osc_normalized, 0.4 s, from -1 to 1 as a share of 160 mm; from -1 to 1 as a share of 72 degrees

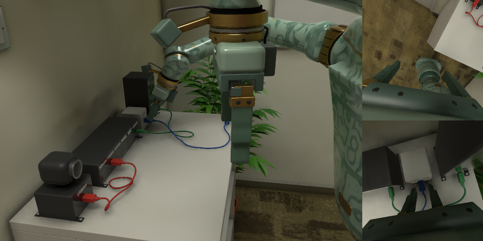R 623 -425 852, 43 -9 -90, -20 -98 0, 30. L 435 199 1089, 0 0 -100, 0 -100 0, 110. Base. Camera 488 591 1280, 4 -91 -41, -100 -2 -4

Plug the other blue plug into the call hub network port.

[-0.415, -0.028, 0.218, 0.001, 0.008, -0.291, 0.40, 0.000, 0.000, 0.000, 0.000, 0.000, 0.000, -1.00, 0.000, 0.000, 0.000]
